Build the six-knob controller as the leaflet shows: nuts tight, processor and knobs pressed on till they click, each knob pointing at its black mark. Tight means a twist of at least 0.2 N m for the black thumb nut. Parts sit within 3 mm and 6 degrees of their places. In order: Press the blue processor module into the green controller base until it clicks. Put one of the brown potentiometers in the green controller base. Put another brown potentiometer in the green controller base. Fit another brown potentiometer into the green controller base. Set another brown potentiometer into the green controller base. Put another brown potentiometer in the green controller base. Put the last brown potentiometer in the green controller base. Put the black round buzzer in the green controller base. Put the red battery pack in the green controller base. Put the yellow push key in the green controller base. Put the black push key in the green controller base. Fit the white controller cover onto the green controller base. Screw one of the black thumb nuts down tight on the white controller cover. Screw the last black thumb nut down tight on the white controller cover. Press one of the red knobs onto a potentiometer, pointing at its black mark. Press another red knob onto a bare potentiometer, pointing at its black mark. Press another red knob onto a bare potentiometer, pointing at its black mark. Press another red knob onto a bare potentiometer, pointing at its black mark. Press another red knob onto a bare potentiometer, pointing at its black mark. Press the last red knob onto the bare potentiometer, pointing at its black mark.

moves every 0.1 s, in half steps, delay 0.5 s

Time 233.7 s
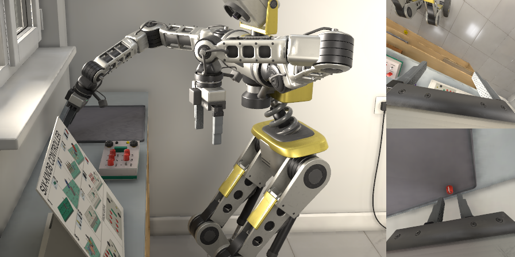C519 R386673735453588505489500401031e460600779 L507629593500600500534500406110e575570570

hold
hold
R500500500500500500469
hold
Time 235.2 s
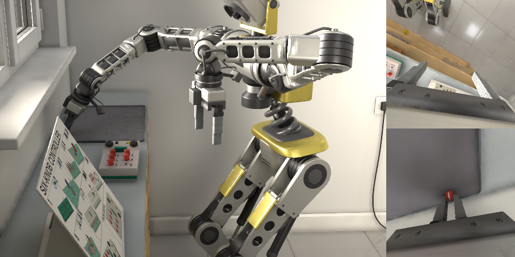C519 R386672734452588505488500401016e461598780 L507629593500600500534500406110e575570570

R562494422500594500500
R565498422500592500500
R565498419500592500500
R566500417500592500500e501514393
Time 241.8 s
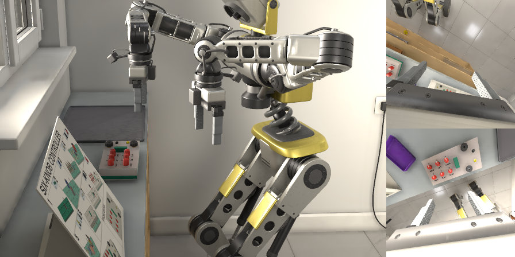C519 R459632663500600500507500600080e455575735 L507629593500600500534500406110e575570570

hold
hold
hold
hold
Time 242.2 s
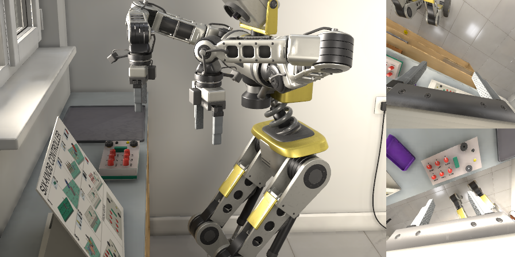C519 R459632663500600500507500600080e455575735 L507629593500600500534500406110e575570570

hold
hold
hold
hold
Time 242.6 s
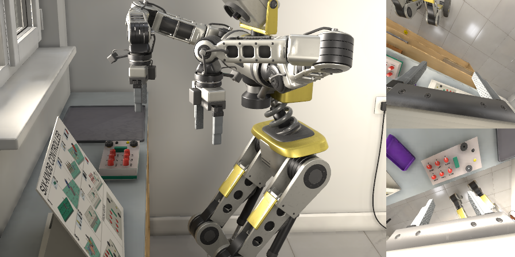C519 R459632663500600500507500600080e455575735 L507629593500600500534500406110e575570570

done
